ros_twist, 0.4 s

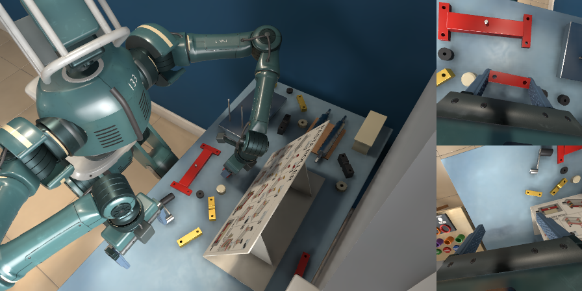R 364 -204 246, 0 0 -100, 0 100 0, 110. L 331 179 35, -42 4 -91, 7 100 1, 75. Base. Camera 698 -301 950, -40 45 -80, 81 59 -7

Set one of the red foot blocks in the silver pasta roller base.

right_twist: {linear: {x: 0.000, y: 0.000, z: 0.000}, angular: {x: 0.00, y: 0.00, z: 0.00}}
right_gripper: {position: 0.110}
left_twist: {linear: {x: -0.047, y: 0.089, z: 0.157}, angular: {x: 0.07, y: -0.21, z: 0.92}}
left_gripper: {position: 0.065}
cmd_vel: {linear: {x: 0.000, y: 0.000}, angular: {z: 0.000}}
